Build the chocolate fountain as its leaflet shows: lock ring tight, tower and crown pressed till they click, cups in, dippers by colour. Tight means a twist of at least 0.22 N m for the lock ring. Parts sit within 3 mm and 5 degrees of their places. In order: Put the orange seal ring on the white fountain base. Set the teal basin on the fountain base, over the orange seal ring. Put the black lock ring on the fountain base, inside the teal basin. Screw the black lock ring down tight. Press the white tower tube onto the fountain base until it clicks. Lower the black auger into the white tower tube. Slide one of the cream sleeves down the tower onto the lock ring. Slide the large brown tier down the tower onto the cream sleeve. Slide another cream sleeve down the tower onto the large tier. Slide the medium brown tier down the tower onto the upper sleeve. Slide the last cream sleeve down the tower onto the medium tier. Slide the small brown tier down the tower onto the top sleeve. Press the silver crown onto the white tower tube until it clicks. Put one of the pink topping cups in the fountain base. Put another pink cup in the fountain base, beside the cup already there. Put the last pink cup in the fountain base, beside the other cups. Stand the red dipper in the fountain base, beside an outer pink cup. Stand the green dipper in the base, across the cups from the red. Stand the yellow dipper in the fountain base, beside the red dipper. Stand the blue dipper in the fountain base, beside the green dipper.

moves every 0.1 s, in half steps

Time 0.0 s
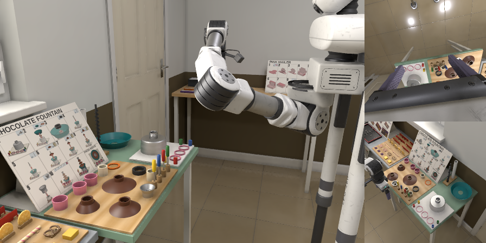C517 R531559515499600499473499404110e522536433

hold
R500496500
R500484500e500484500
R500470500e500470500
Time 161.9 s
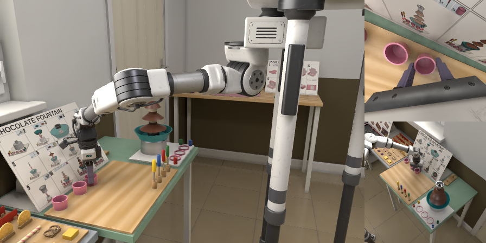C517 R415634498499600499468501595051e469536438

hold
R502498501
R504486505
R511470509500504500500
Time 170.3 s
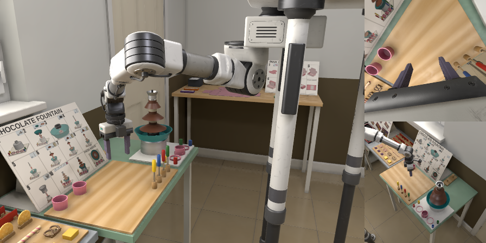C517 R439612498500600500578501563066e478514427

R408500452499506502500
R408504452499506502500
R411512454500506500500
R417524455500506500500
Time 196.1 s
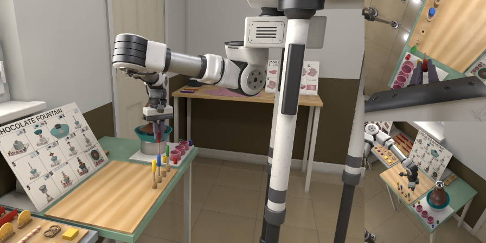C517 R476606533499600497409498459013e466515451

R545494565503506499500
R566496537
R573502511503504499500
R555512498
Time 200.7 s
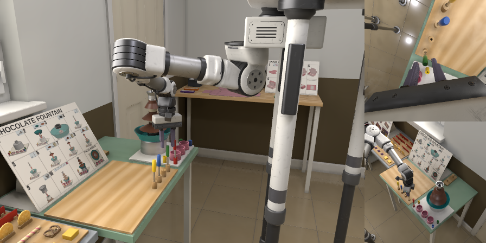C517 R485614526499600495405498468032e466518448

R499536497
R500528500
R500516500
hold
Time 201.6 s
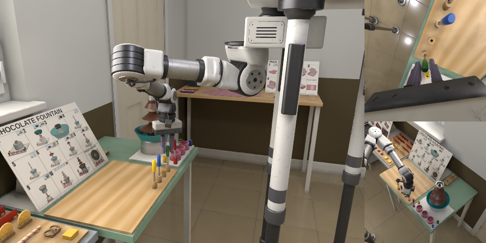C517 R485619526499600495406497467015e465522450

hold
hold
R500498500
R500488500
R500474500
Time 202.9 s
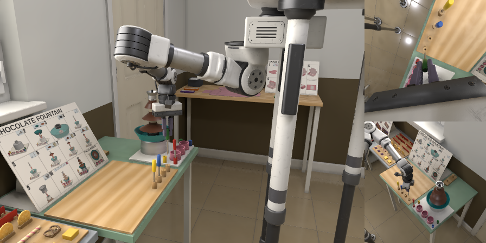C517 R486601526499600495406497467013e469510446

hold
hold
R500484500502500501500
R501466503
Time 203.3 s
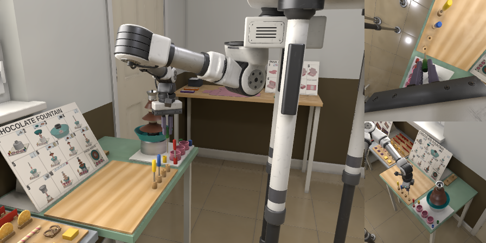C517 R485598526499600496406497467013e470509446

R502444508e506498487
R503430518501498498500e500510493
R508438545e487502529
R514458574500498500500
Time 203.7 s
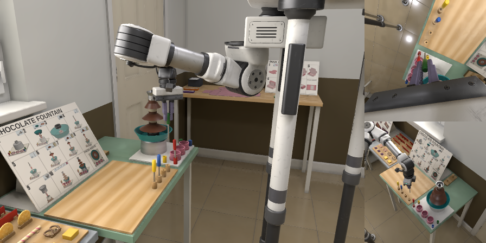C517 R486586531499600496406498466013e469509447

R517488592500498500500
R518514597503498499500
R519528596
R518532595
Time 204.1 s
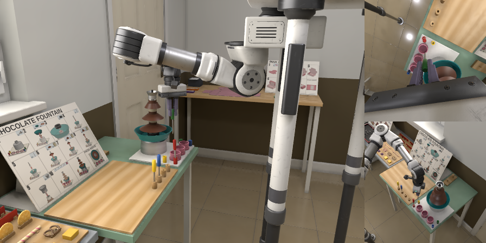C517 R491588554499600497406498465013e463510469

R518534595
R518534595502498501500
R516534594503498502500
R518534595
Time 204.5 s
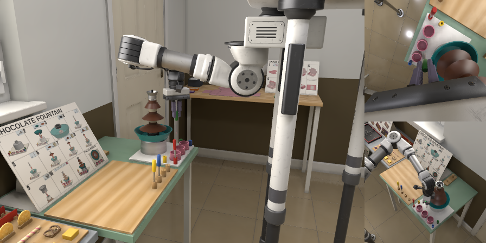C517 R494595572499600497407498464013e462516492

R517534592
R517534587503498499500
R514534581
R512536570
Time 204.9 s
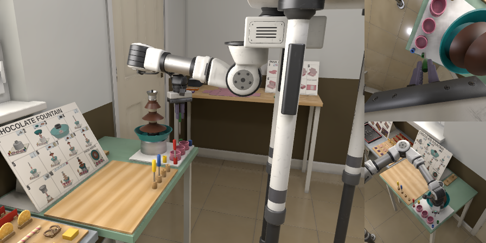C517 R498603594499600498407499464013e466523511

R508532549
R504524528
R501512510
R499504502
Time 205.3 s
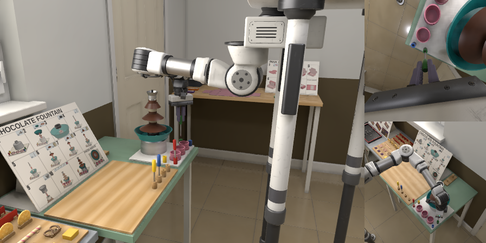C517 R499607599499600499407499464013e468527518

R500500500502500501500
R500500500
hold
hold
R500508500
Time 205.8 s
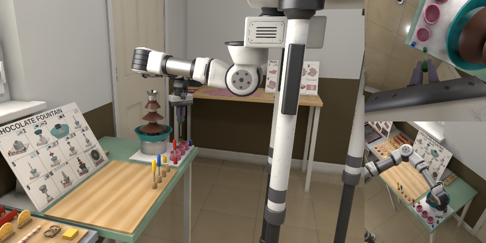C517 R499608599498600500407498464013e468527517

R500516500
R500518500501500498500
R500516500
R498518499
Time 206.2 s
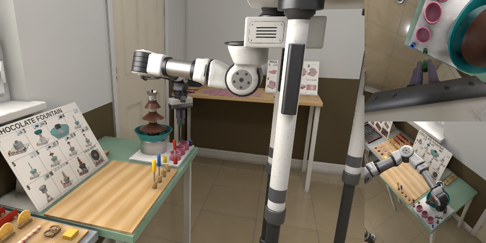C517 R499611599499600500407499464013e468529517

R498520499
R497524498501500498500
R496526500502500497500
R496522500
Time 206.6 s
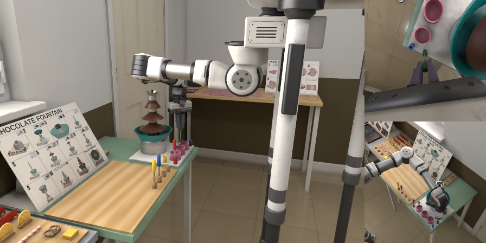C517 R498616599501600501407501464013e468532517

R497516498
R498508499
R498504499499500502500
hold
hold
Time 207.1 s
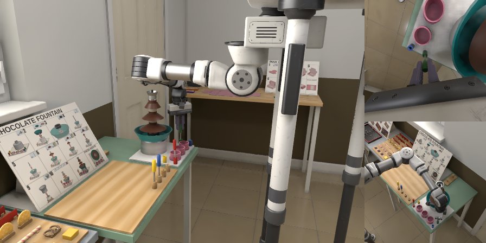C517 R498618599502600501407502464013e468533517

R498500499500500500514
R498500499499500502512
hold
R500500500
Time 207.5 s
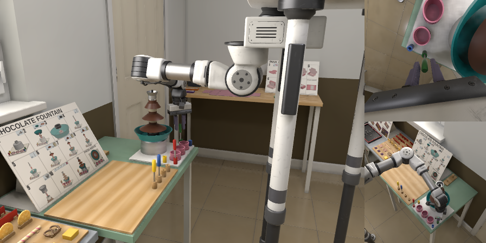C517 R498618598501600501407501464027e468533517

R500492500500500500500
R500476500
R500454500
R500438500
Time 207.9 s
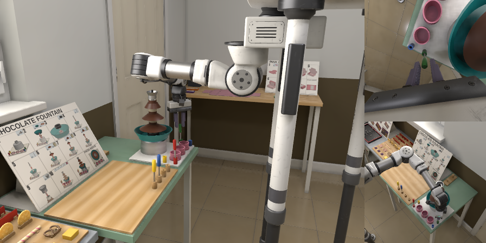C517 R498615598501600501407501463025e467530516

R498422499500498500500
R499408495498496499500
R496406476497494501507
R489416452497494501500
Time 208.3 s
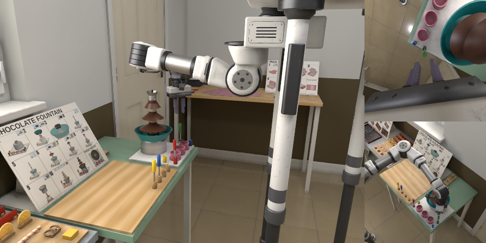C517 R497594596501600500408501461025e467520512

R483440427498494499500
R479470408498494499500
R478492398497494501500
R477506395497494501500
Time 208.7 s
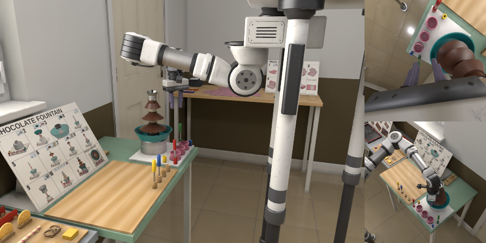C517 R493586577501600499410500457032e463514494

R479514396
R479516396498496499500e499490397
R477514395497494501500
R477514395
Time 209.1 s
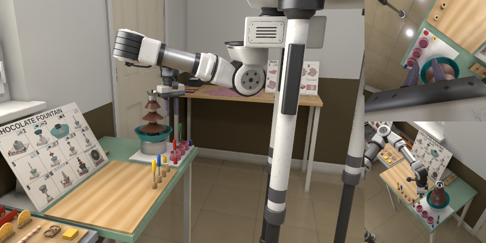C517 R489588557500600499411500454032e463512471

R479514396498496499500
R478514398498494499500
R478514398
R479514396497496501500
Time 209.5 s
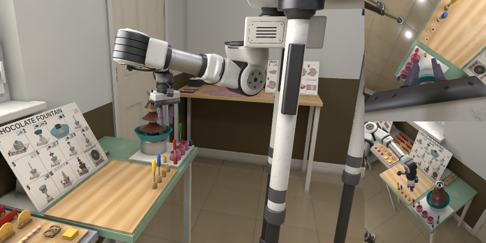C517 R484592532501600498413499451032e469512446

R478514398497494501500
R478514398
R476516399499496502500
R479522403499494502500
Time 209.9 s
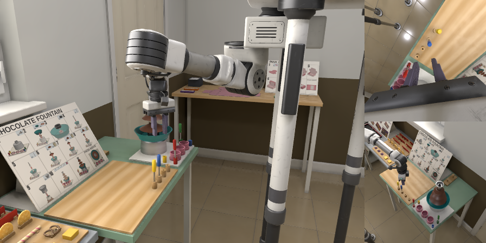C517 R479595509500600497415499448032e482512424

R483532413497494501500
R483542427497496501500
R487544448497496501500
R493540473
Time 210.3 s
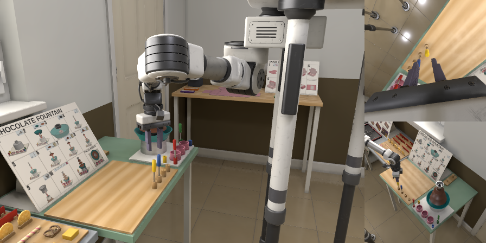C517 R476603493500600496417498445032e493515412

R496528491
hold
hold
hold
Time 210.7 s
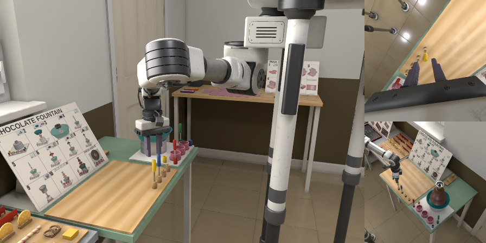C517 R475607491500600495417497444032e492517411

hold
R501516498
R501534498
R500540500
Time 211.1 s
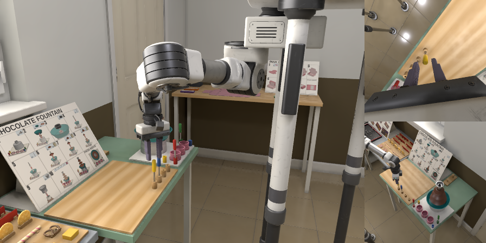C517 R475612491500600495417497444032e492519411

R500540500
R499536497
R501530498
R500516500
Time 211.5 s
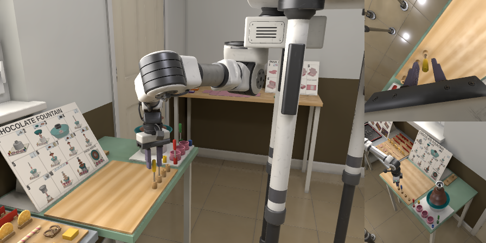C517 R475619491500600495417497444032e490524412

hold
R500500500
R500500500500500500468
hold
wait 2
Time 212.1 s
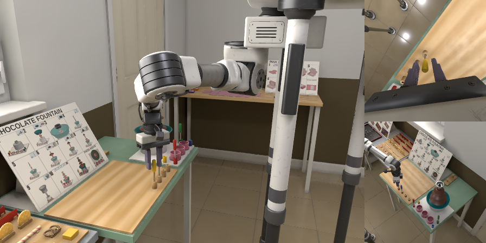C517 R475619491500600495417497444027e489524412

hold
hold
R500498500
R500488500
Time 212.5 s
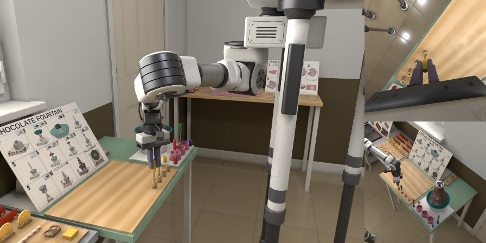C517 R475619491500600495417497444013e489524412

R500476500
R499462502
R499454506
R490458520
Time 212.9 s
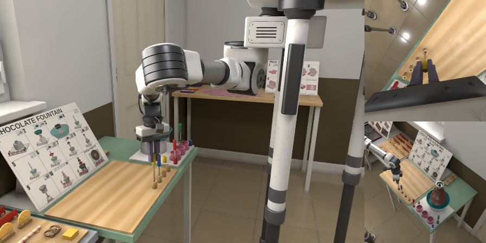C517 R475611492500600495417497444013e491519412

R484470535
R484482535
R487492525502500501500
R493498512
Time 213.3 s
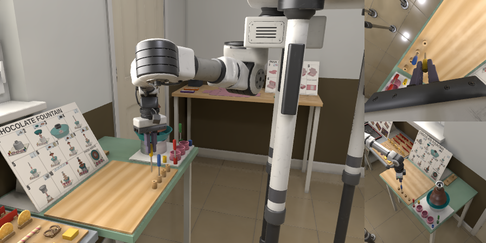C517 R472607498500600496417497444013e486517417

R497500505
hold
hold
R496500511
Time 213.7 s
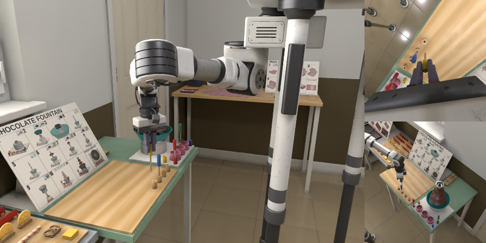C517 R471607499499600496417497444013e486518417

R488498528
R480498549501502498500
R473498568
R474496582502502501500
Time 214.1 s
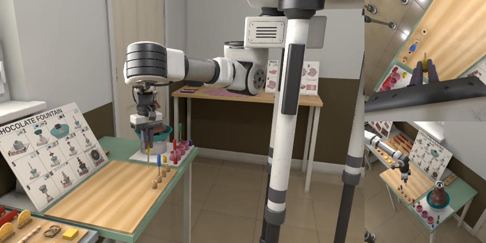C517 R467606509500600496417498445013e478519426

R480494591
R498494592502502501500
R517496592503502499500
R539496582504502500500e468514572
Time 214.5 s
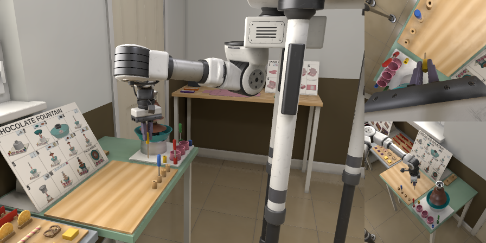C517 R466605526500600497416498446013e468521444

R555496571e474514566
R560500559502502501500
R556506550
R540514534
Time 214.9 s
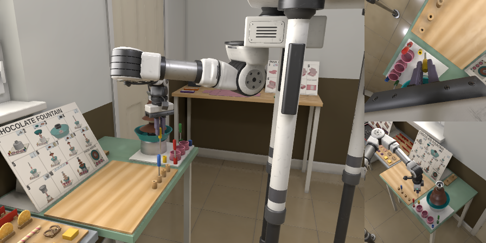C517 R479605543499600499415498447013e462524458

R522516518503502499500
R509510508
hold
hold
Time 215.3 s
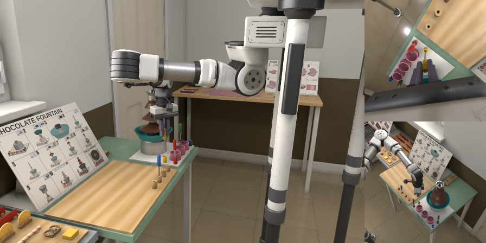C517 R482608545499600500415499448013e462525461

hold
R498508499
R498518499499500502500
R500518500
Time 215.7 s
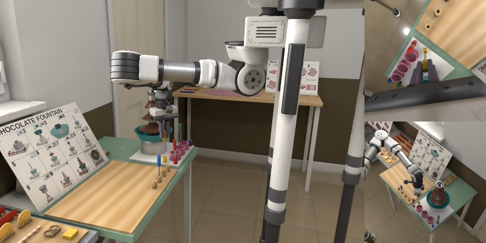C517 R481610545498600500415498448013e461526461

R500516500
R498516499
R498520499501500498500
R497524498502500497500
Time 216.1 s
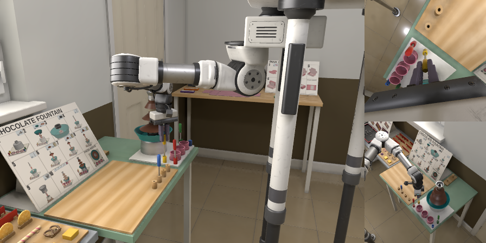C517 R481613545499600500415499448013e461528461

R497526498502500497500
R497522498
R498516499
R498508499
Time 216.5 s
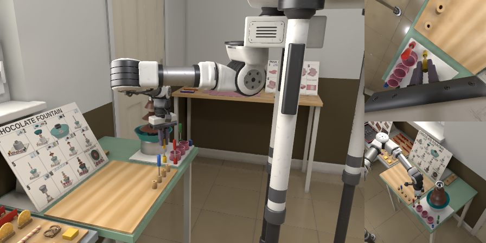C517 R481618545501600501415501448013e461532461

hold
hold
R498502499497500501515
R498502499497500501513
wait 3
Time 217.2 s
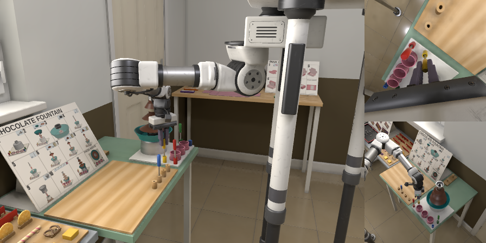C517 R481618545501600501415501448013e461532461

hold
hold
hold
R500492500
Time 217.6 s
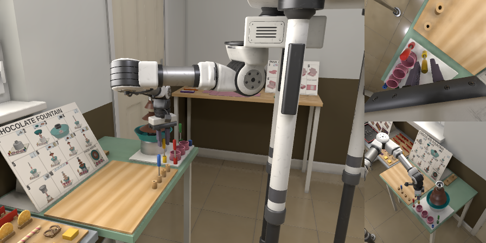C517 R480618545501600500415501448026e461532461

R500478500
R499462497
R499446495
R498448473500498500507
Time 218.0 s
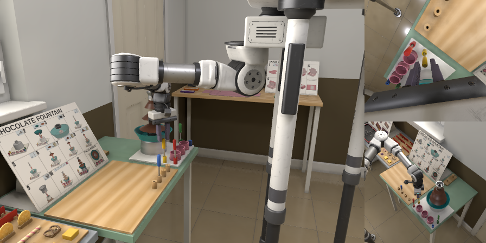C517 R480611544501600500415501448026e462527459

R497460440
R495472415497498501500
R497480405
R495486404496498500500
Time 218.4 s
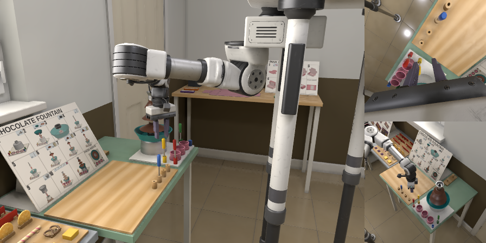C517 R480604528500600499415499447033e468520442

R494492405496496500500
R495498411e555492416
R497508419497498501500
R498516438496498500500
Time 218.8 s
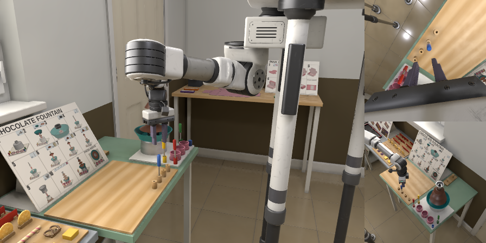C517 R479603508500600497417498445033e480517424

R498522464
R500520484497498501500
R499510495
hold
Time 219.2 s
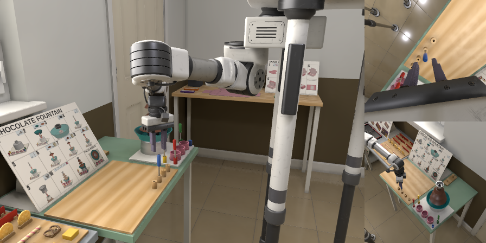C517 R479607503500600495417497444033e483518421

hold
hold
R500516500
R500532500
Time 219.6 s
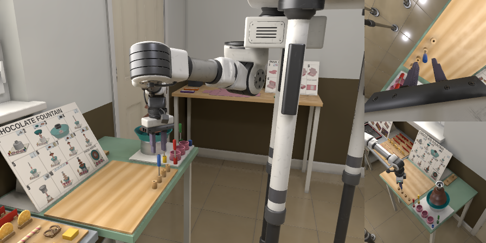C517 R479609503500600495417497444033e482519421

R500542500
R500542500
R501536498
R501528498
